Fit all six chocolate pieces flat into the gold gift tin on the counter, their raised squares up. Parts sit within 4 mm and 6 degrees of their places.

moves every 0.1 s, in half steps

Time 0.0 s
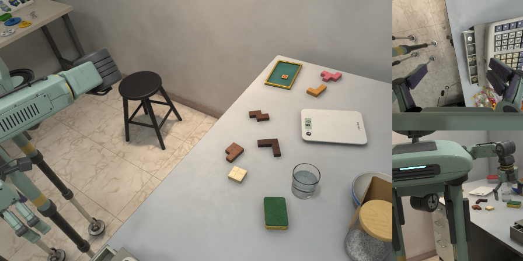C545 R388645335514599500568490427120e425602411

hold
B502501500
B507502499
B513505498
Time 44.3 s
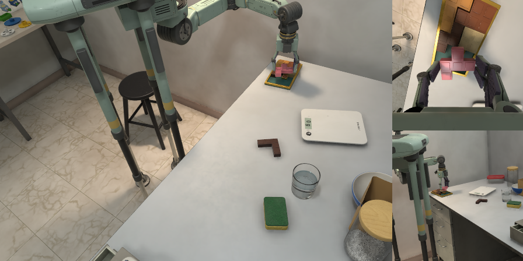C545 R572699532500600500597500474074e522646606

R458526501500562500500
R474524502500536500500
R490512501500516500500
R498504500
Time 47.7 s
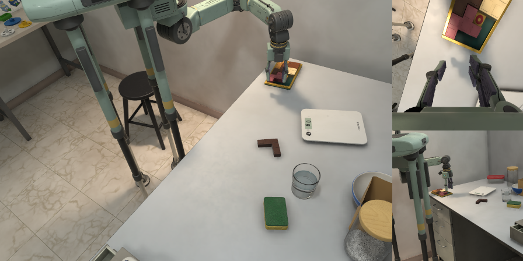C545 R561696514500600500599500489051e529644598

R456498371500420500500
R456500371498418500500
R456502371498418500500e557490389
R454500371498418500500e551488382
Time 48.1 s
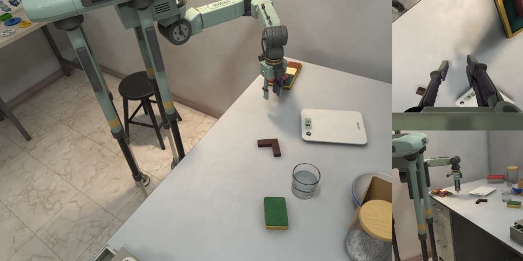C545 R550696484500600500586500551040e542642577

R453500367500416500500e544486374
R456504371498418500500e534494373
R453508367498418500500e523496368
R456516371498420500500
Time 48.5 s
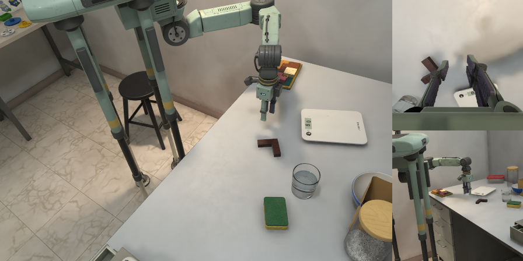C545 R541697457500600501545499589040e550640550

R459526383498426500500
R468528404498438500500
R476530432498456500500
R489522463498474500500
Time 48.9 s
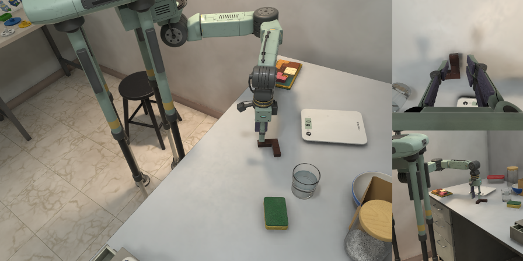C545 R535703439500600500508500600040e550643529

R497514484
hold
R500502500
hold
hold
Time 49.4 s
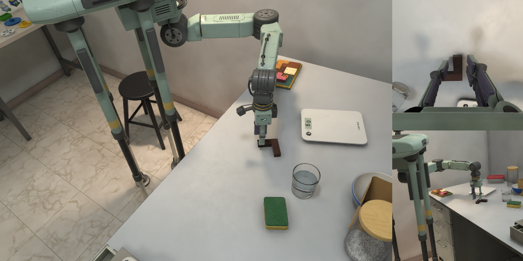C545 R534704438500600500505500600040e550644527

hold
R500508500500496498500
R500516500500492498500
R500524500
R500524500
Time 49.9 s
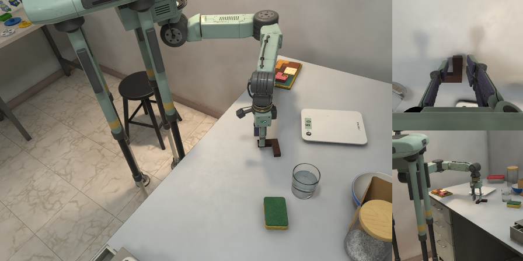C545 R534707438501600500502500600040e550645527

R500520500
R500512500500500500480
R500506500
hold
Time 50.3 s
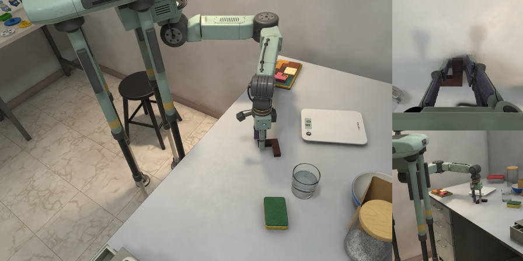C545 R534710438500600500502500600033e550647527

hold
hold
hold
R500496500
R500486500500500500495
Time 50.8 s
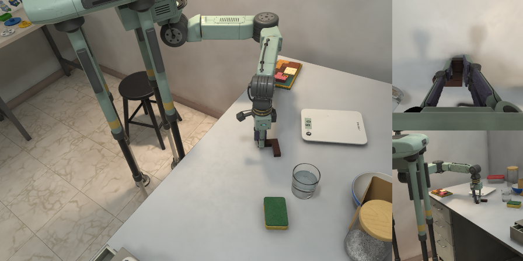C545 R534710438500600500502500600024e550647527

R502464506500502500500
R507444515500510500500
R521430540500526500500
R536432567500542500500e503460568
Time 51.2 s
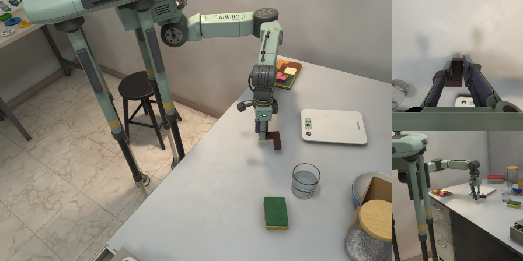C545 R535702440500600500507500600024e550643531

R548448596500560500500e502474598
R557468614500572500500e495490615
R564486625502578500500e488502627
R565498629502580500500e478512626
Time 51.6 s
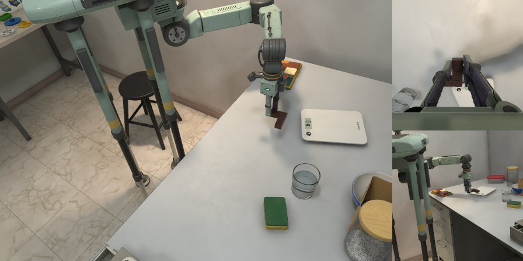C545 R547692463500600499554501584024e549640554

R565498629502582500500e470510621
R565502629502582500500e463514613
R566498627502582500500e458512606
R562500625502580500500e456514596
